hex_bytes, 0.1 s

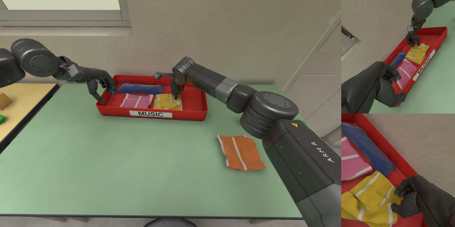R 23 468 564, 1 100 -4, -16 5 99, 23, tips 15 28 124, 21 66 125, 4 66 125, -12 67 122, -28 69 109. L -239 340 406, 8 100 1, -47 5 -88, 35, tips 15 -22 124, 21 -72 125, 4 -72 125, -13 -73 122, -27 -75 109. Base. Head 0 40. Camera 516, 0 73 68, 100 0 0

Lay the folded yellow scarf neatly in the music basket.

8068098278107FE7E1C37800800800800800800800800800800800800800800800800800800800800800A18800800800800800800800800800800800800800800800800800800800800
